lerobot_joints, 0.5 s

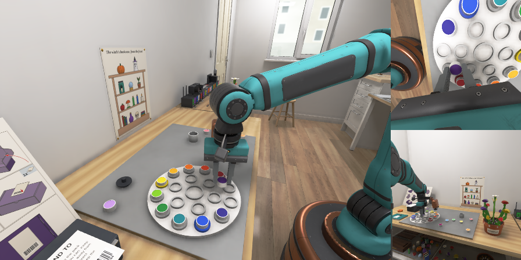R joints -41 6 101 0 72 103, 556 421 74, 0 -1 -100, 89 47 0, 28. Camera 414 820 417, 46 -78 -42, -86 -52 2
{"j1.pos": -40.6, "j2.pos": 6.5, "j3.pos": 101.4, "j4.pos": -0.5, "j5.pos": 72.1, "j6.pos": 103.0, "grip.pos": 26}

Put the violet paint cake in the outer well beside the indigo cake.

{"j1.pos": -44.2, "j2.pos": 5.3, "j3.pos": 103.9, "j4.pos": 0.0, "j5.pos": 70.8, "j6.pos": 102.4, "grip.pos": 0}
